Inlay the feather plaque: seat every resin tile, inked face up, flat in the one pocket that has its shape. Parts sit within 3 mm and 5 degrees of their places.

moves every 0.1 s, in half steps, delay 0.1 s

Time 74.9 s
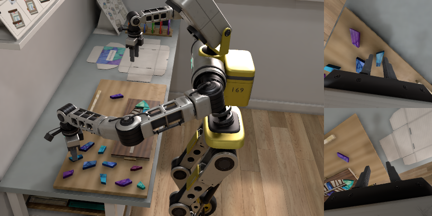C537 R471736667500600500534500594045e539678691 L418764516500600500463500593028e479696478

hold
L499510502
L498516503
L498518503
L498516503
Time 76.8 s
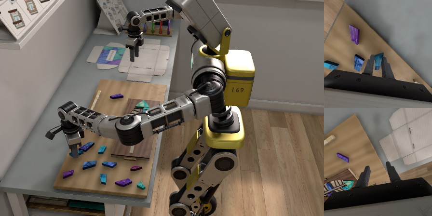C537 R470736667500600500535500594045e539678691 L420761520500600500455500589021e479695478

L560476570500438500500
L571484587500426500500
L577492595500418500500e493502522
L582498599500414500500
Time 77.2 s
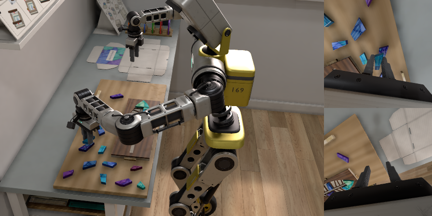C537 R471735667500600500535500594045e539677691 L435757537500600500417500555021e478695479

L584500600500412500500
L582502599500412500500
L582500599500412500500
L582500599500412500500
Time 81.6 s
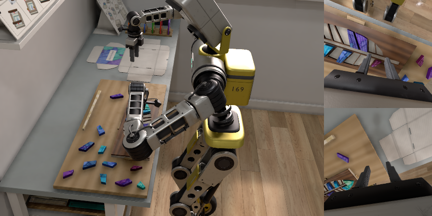C537 R470736667500600500535500594045e539677691 L482757540500600501511501401039e489708468

L515500370498440499500
L514500372498440499500
L513502374498442499500
L513502374498442499500
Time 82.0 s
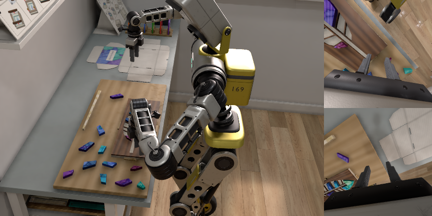C537 R470736667500600500535500594045e539677691 L485757513500600501553501415039e510700444

L512504378498444499500
L512508390497450501500
L509514409497460501500
L507518432500468500500
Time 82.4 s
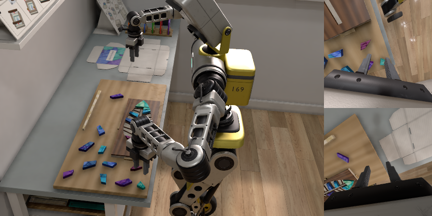C537 R471736667500600500535500594045e539677691 L487759489500600500580500440039e531687434

L504520455500478500500
L503518473500488500500
L500516488
L499512497
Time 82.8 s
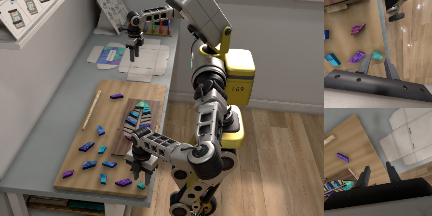C537 R471736667500600500535500594045e539677691 L488763483500600500586500449039e535684433

L501508503
L500506500
hold
hold
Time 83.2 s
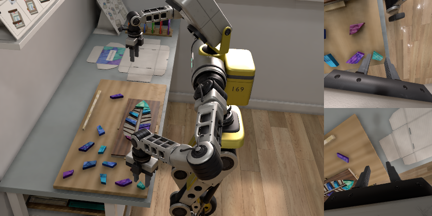C537 R470736667500600500535500594045e539677691 L488764483500600500586500449039e535684433

hold
L498508499
L498516499500502500500
L499518497
L498514499
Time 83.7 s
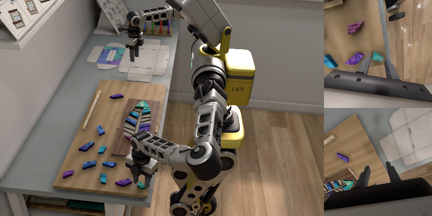C537 R470736667500600500535500594045e539677691 L488767482500600500585500448039e534685433

L500510500
L500506500
hold
hold
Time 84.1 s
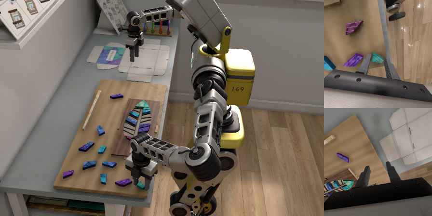C537 R470736667500600500535500594045e539677691 L488768482500600500585500448039e533686433

L500500500500500500491
hold
hold
L500500500500500500497
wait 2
L500484500
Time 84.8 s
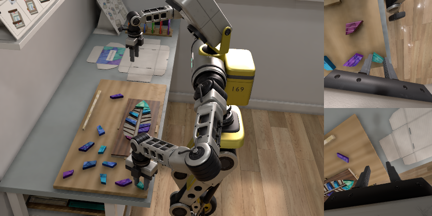C537 R471736667500600500535500594045e539677691 L488768482500600500585500448031e533686433

L501468503500502500500
L498460518500512500500
L496464540500526500500
L493470568500544500500
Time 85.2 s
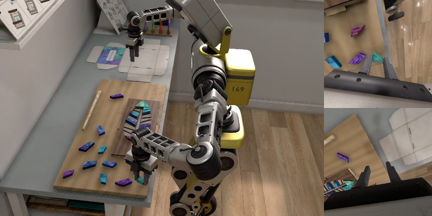C537 R471736667500600500535500594045e539677691 L487761486500600500580500440031e533685433

L491478593500560500500e425550526
L489486611500574500500e400562546
L488492622498580499500e387568564
L489498627501584498500e385562582
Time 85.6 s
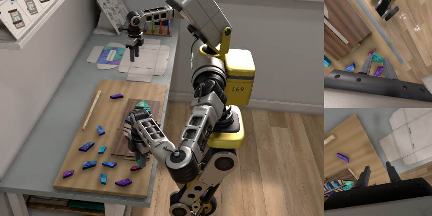C537 R470735667500600500535500594045e539677691 L485757509500600500540500409031e513698442

L489500627501584498500
L489500627500584500500
L491500628502584501500
L491500628503584499500
